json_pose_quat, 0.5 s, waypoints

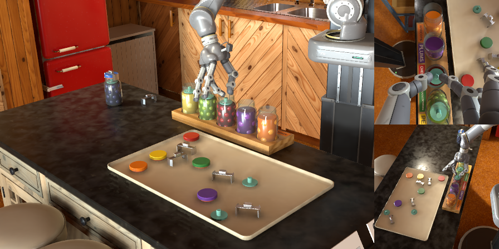R 362 -320 161, 14 40 -91, 95 -33 0, 13, tips 0 -21 176, 30 112 167, 0 15 178, -30 110 168. Base. Camera 1980 683 816, -75 -55 -38, -57 82 -5
{"arm": {"position": [0.362, -0.320, 0.161], "rotation": [0.126, -0.795, -0.567, -0.176], "gripper": 0.013, "thumb": [0.000, -0.021, 0.176], "index": [0.030, 0.112, 0.167], "middle": [0.000, 0.015, 0.178], "ring": [-0.030, 0.110, 0.168]}, "base": [0.000, 0.000, 0.000]}

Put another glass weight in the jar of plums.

{"arm": {"position": [0.362, -0.319, 0.184], "gripper": 0.014, "thumb": [0.000, -0.020, 0.176], "index": [0.030, 0.118, 0.163], "middle": [0.000, 0.018, 0.178], "ring": [-0.030, 0.118, 0.162]}}
